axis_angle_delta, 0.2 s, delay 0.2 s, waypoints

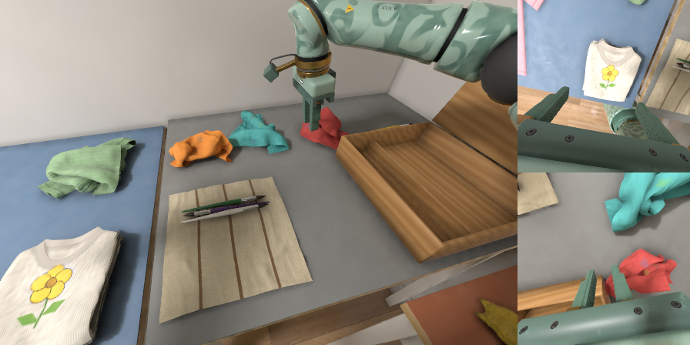R 631 -254 110, -1 -16 -99, 100 -1 -1, 26. L 415 304 205, 0 0 -100, 0 -100 0, 110. Base. Head -14 46. Camera 235 -20 384, 68 -17 -72, -25 -97 0

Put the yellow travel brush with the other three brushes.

right position: 3.3 -7.9 0.5; rotation: -0.99 -0.11 -0.01 4.2; gripper: 2.8
left position: 0.0 -0.1 0.1
base: 0.0 0.0 0.0
head: 0.2 0.1
